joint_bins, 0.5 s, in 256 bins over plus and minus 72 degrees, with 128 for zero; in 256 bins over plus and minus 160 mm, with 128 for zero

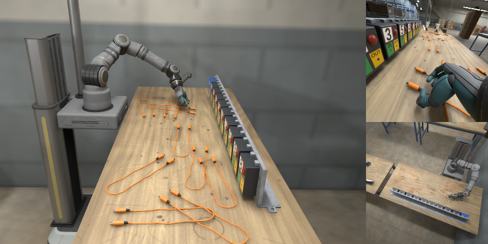R joints -76 61 -59 96 1 51 149, 510 108 882, 56 -13 -82, -26 -96 -3, 11, tips 14 22 90, 14 56 91, 6 36 63. Torso joints 539. Base. Camera 468 -1360 1422, 1 92 -40, 100 0 3

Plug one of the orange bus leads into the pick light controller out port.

133 134 132 122 131 128 130 15 128 131 128 128 127 128 127 128 128 128 128 128 128
